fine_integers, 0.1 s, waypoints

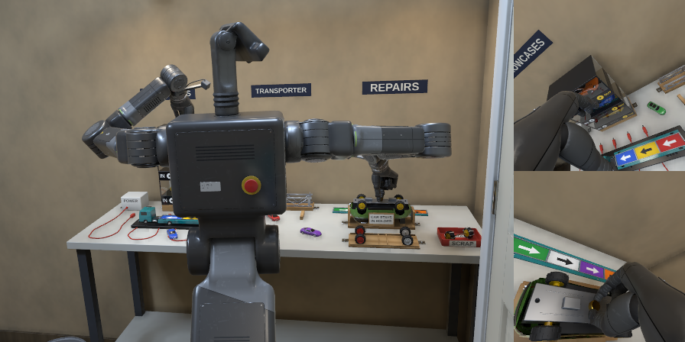R 450 -482 103, -1 0 -100, 86 -52 -1, 5, tips 15 32 124, 16 60 125, 7 45 63, -10 42 56, -22 42 51. L 474 194 366, 0 0 -100, -100 0 0, 96, tips 15 12 123, 21 -106 124, 4 -106 125, -13 -107 122, -28 -104 102. Base. Camera -1241 -144 669, 96 6 -26, 5 -100 -5
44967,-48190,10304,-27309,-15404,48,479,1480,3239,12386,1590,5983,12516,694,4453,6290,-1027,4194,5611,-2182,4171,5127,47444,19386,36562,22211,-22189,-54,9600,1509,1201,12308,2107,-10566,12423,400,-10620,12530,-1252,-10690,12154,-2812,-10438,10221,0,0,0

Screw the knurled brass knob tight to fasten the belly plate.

45003,-48241,10270,-30246,-8204,25,0,1607,4359,12053,1742,4930,12181,692,4455,6279,-1018,4340,5538,-2120,4098,5144,47495,19378,36541,22213,-22200,-14,9600,1509,1200,12309,2107,-10566,12423,400,-10620,12530,-1251,-10690,12154,-2812,-10438,10221,-16,-8,-7
